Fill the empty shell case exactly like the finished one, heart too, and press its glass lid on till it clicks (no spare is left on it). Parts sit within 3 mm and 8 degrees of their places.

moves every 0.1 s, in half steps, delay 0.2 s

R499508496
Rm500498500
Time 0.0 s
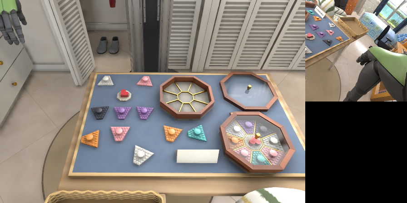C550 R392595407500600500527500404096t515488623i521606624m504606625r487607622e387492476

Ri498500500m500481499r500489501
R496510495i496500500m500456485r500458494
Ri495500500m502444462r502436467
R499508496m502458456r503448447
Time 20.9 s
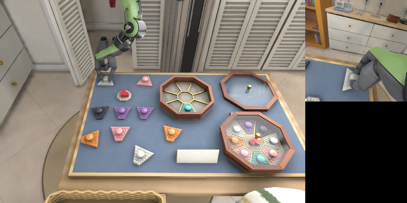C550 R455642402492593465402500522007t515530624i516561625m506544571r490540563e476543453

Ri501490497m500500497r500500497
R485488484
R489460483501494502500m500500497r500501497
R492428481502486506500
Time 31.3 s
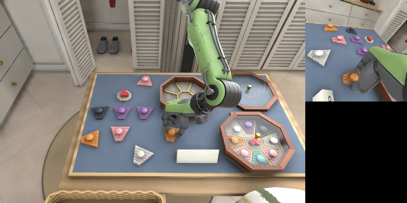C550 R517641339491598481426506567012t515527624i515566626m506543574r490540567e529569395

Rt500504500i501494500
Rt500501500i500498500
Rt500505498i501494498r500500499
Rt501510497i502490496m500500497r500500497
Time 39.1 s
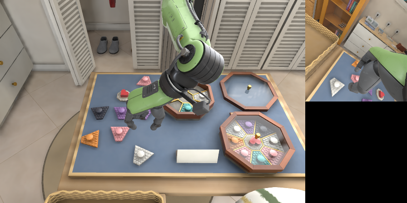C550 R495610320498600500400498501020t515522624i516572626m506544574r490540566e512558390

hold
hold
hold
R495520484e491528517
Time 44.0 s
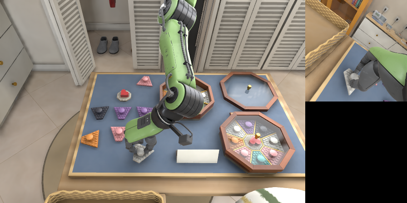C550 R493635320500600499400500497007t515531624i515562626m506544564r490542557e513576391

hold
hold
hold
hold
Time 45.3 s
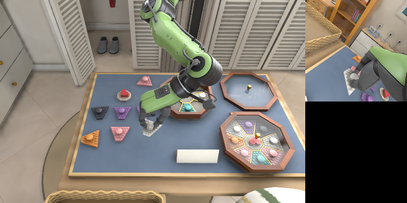C550 R501626339481598493405480477008t515531624i515562626m506545563r490542556e493584413

R519492577494434499500
R521492578499434496500
R527492578506436495500
R531494583515438493500
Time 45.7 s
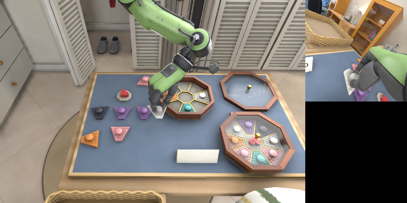C550 R508626355485596478424474440008t515531624i515562626m506545563r490542556e472572427

R534494588521444494500
R534496588525452496500
R528500580526460497500
R513512558523472494500
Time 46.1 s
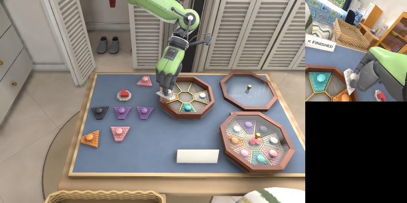C550 R517626374496599483455483412008t515531624i515562626m506545563r490542556e464547420

R498524535518484491500
R486518514
R484506503
hold
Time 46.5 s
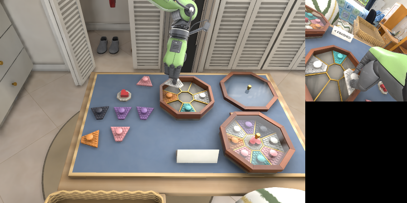C550 R522630387502600497470498405008t515531624i515562626m506545563r490542556e464541416

hold
R487500493502500499500
R487508493
R487516490
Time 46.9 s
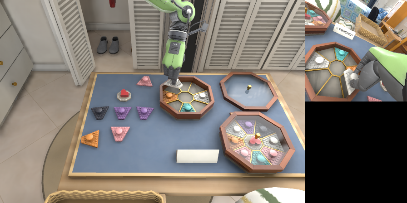C550 R522631387502600498470499405008t515531624i515562626m506545563r490542556e464542417

R490520490501500502500
R493520488501500502500
R497514484503502500500
R495506481
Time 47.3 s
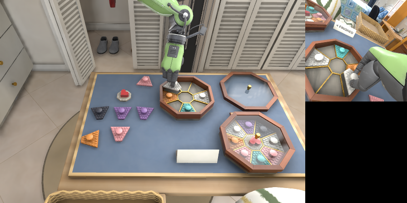C550 R521635388502600499470500405008t515531624i515562626m506545563r490542556e462553430

hold
hold
hold
hold
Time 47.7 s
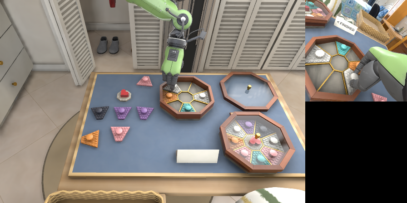C550 R521638388502600499469500405007t515531624i515562626m506545563r490542556e462557433

R495494484
R493496482
R495498481
R495500481
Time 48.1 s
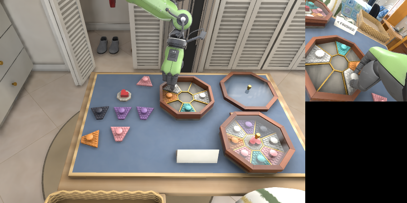C550 R521638388502600500469500405007t515531624i515562626m506545563r490542556e462557434

R495500481503500500500
R493496482
hold
hold
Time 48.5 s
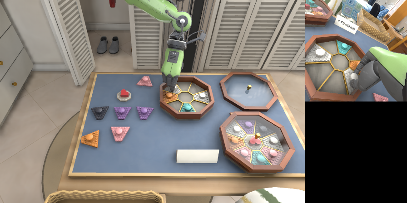C550 R521639388501600500469500405008t515531624i515562626m506545563r490542556e463560436

hold
Rt500506498i501494498
R493490482t500501500i500500501
Rt500498500i500502500
R495486481500500500500t500497500i500503500
R493468482498504501500t500496500i500503499
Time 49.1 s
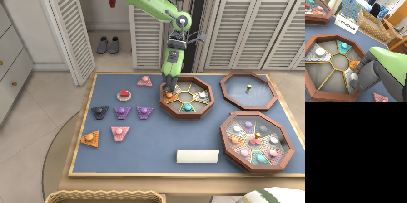C550 R521639388501600500469500405009t515530624i515563626m506545563r490542556e462560436

R492442483494506502500t500493500i499508500m500500502r500499503
R489420473488504507500t500495500m500501504r500499505
R487410459482502512500i500504500m500500505r500498508
R487412439476504512500m500499507
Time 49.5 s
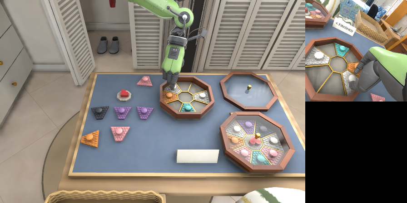C550 R521632387500600497467497406017t515524624i515569626m506545564r490542557e462548424

R491420428471506503500m500498505r500499505
R507436435475510484500m500499504e534452440
R522454454482510468500m500500503r500500502e532458451
R525472477489510460500e540454447
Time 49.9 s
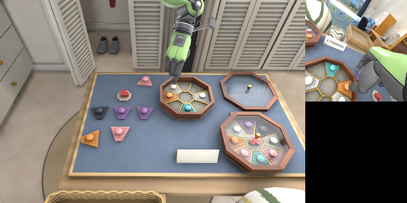C550 R523617375495598479464479409020t515523624i515571626m506544571r490540565e470533405

R521486491497508464500e551450439
R511496488500502474500e560450437
R501500482500498484500e564452439
R489502486e554464452
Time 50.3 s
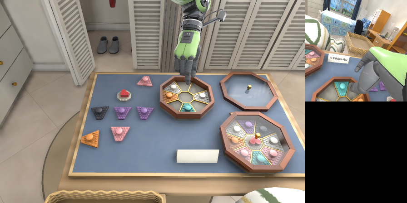C550 R534612370517595473453484413020t515522624i515571626m507544574r490540566e477526397

R480502498500498497500e538478467
Re530484473
hold
R474502503 B500500499
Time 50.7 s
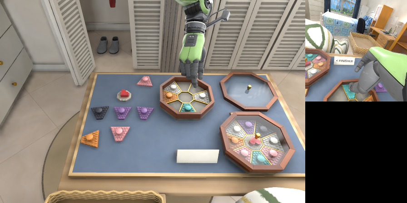C550 R537612368522594473454486413020t515522624i515571626m507544574r490540566e480523394

B500500489
B500500472
R473502504 B500500454
B500500446
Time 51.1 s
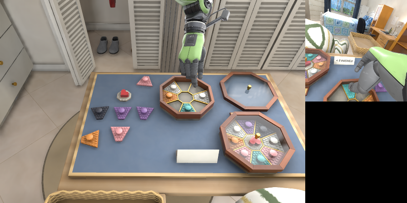C550 R535612368521594473452486413020t515522624i515571626m507544574r490540566e477524397

B500500447
R490504503 B500500460
B500500481
R522496511
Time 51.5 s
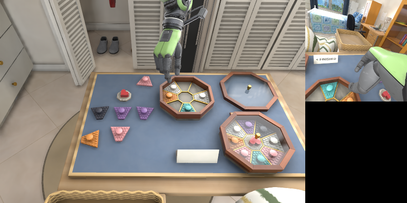C550 R511613373519594470440487421020t515522624i515571626m507544574r490540566e465522407

hold
hold
hold
hold
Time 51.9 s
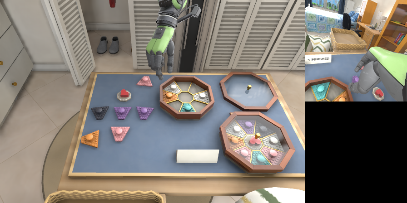C550 R512611376517594469439485422020t515522624i515571626m507544574r490540566e467521405

hold
hold
hold
hold
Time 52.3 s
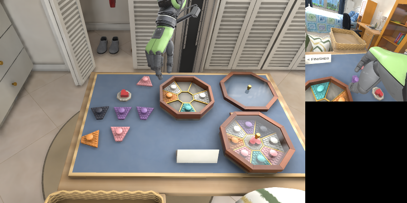C550 R511612374517594470439486422020t515522624i515571626m507544574r490540566e467521405

hold
R488510514502506499500
R480508529502512499500e433558589
R478506533500518497500e422596629
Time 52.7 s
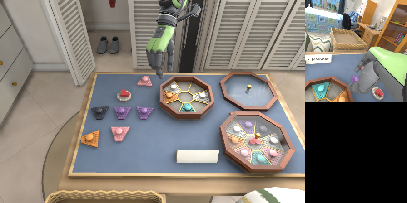C550 R511611375517594470439486422020t515522624i515571626m507544574r490540566e465522408

R482506525497520497500e445600621
R485510517497522497500e472580584
R484510513497524497500e489558557
R478508510496534498500
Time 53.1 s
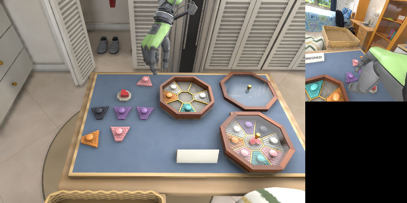C550 R506611381514594468429487431020t515522624i515571626m507544574r490540566e453540430

R469506512496546501500
R466512528502550506500
R466522550512546508500
R475542568521534507500
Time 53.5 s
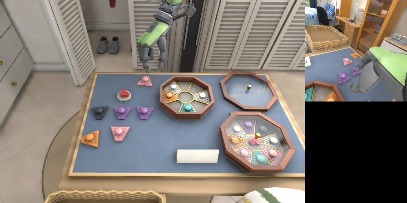C550 R500612383506593464413487452020t515522624i515571626m507544574r490540566e455560445

R486564578522514498500
R493582567519496492500
R493588542514486489500
R495582517511482488500
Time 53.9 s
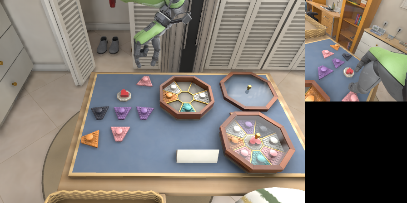C550 R495621397499597476406491467020t515522624i515571626m507544574r490540566e457566456

R498568504507482489500
R501546502504488492500
R503524503
hold
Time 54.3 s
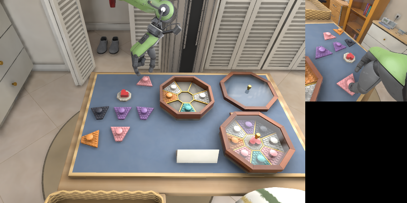C550 R494635401509598484410501456020t515522624i515571626m507544574r490540566e455564460

R504506502
hold
hold
hold
R505506503
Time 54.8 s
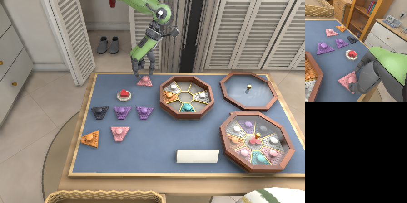C550 R494636401510598484411502455020t515522624i515571626m507544574r490540566e456564460

hold
R505506503
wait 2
R503520503502502499500t500503500i500496500
R503534503504504499500t500505500i500494500
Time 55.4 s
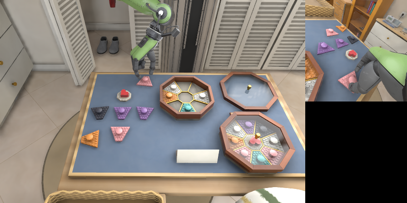C550 R494636401510598484411502455020t515522624i515571626m507544574r490540566e456564460

R503534503504504499500t500505500
R501526502502502499500t500504500i500494500
Rt500504500i500494500
Rt500504500i500494500
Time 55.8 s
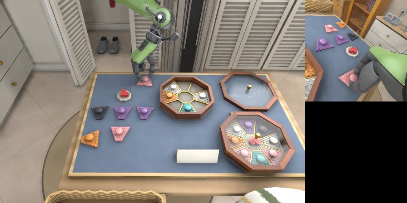C550 R494641401511599487410504457013t515527624i515566626m507544574r490540566e459570464

R504506502t500504500
Rt501503499i501495498
Rt501507498i502491497m500500498r500501498
Rt501511497i502487496m500500497r500500497
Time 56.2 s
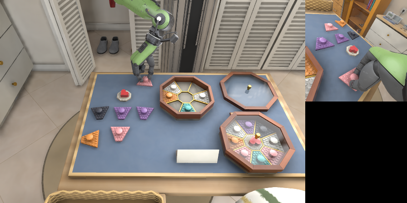C550 R494641401511598487410504457009t515529625i515562626m507544574r490540566e459570464

Rt501512497i502489497
R503498503t501513497i502489497m500500497r500500497e499490498
R503482503m500500497r500500497e499476498
R503466500m500500497e497460497
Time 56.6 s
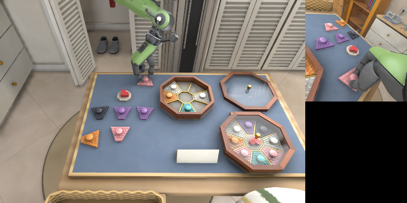C550 R494641401511598487410505457008t515529624i516560626m507544571r490540563e459569464

R503454500t501511497i501488496m500500497r500500497e496448495
R503448500e495444494
R501452502m500500497r500501497e496446495
R501458502e499450498
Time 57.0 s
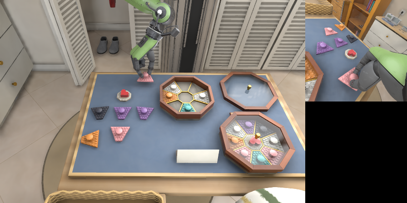C550 R494633401511598486410504457007t515530624i516561626m507544567r490540560e458560463

R501460502t502512497m500500497r500501498e499452498
R503460500502500499500e499452498
R503462500e500454500
R503472500m500501499r500501499e504462505
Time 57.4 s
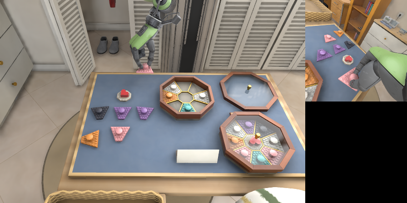C550 R494622401511598486410504457007t515530624i516561626m507544564r490542557e458550463

R501488502e503476503
hold
hold
hold
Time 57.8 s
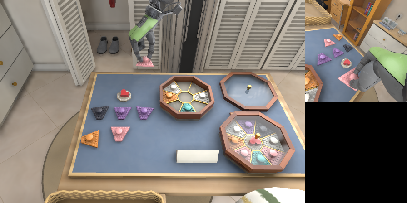C550 R494617401511598487410504457008t515530625i516561626m507545563r490542556e459545464

hold
R527504483500488497500
R554504465501474494500
R576506447499460493500
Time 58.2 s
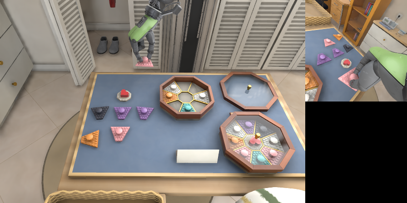C550 R494617401511598487410505457008t515530625i516561626m507545563r490543556e459546464

R586506438498450494500
R590504436497446497500
R590504436494446499500
R591504437494446502500
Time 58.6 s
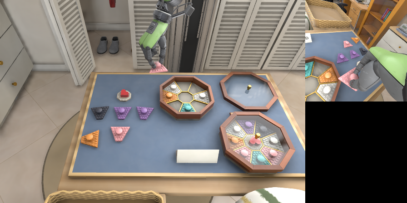C550 R510617390519598491427508432008t515530625i516561626m507545563r490543556e469558463

R592508436493448503500
R592520436494452505500
R588538437495458507500
R570564449499464506500
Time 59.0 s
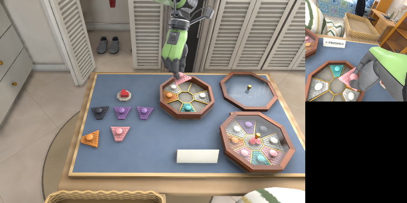C550 R528617377520598494457504410008t515530625i516561626m507545563r490543556e486572460

R548584467502472506500
R525584483504484502500
R512568490504496499500
R505540496
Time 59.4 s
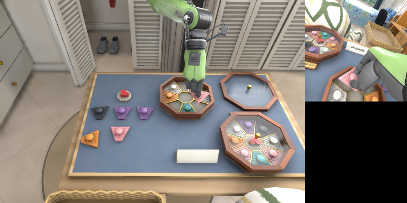C550 R541630367516599499479503402008t515530625i516561626m507545563r490543556e502580456

hold
R500504500
hold
hold
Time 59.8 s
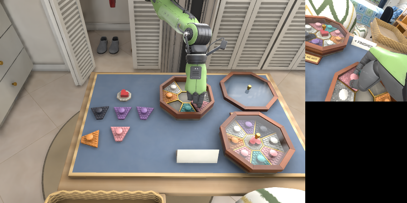C550 R542637367517599501479505402008t515530625i516561626m507545563r490543556e504581456

R500504497499504498500
R500506497499506496500
R500510497
R500512500
R500512500
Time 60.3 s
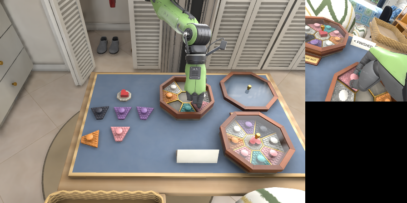C550 R542637366519598500477504403008t515530625i516561626m507545563r490543556e504581456

R503510500
R503508500
hold
hold
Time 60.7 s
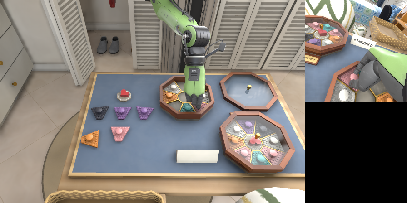C550 R542639366519598500477505403008t515530625i516561626m507545563r490543556e504581456

Rt502509497i501491497
R500502500t500503499i500497499
Rt500499500i500501500
R500498500t500498500i500502500
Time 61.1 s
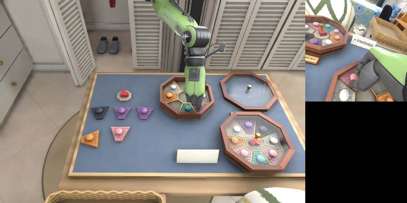C550 R542639366519598500477505403008t516529624i515561626m507545563r490543556e504581456

R500472500500504500500t500497500i500503500
R495440497501510502500t500496500i500504500
R477416490503522503500t500494500i500509500m500498503r500499504
R458408483505534506500m500499503r500499505
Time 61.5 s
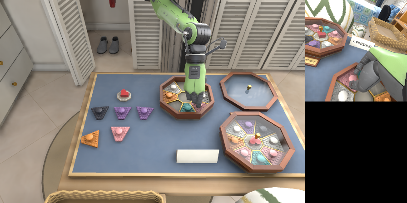C550 R541632366519598500474505404013t515526624i516564626m507545563r490543556e502580455

R439422472509548508500m500499508r500499505
R430442467512560508500t500499500m500499507r500499506
R423464464515568509500m499500506r500499505
R421476466515572509500i500499500m499500504r500499504
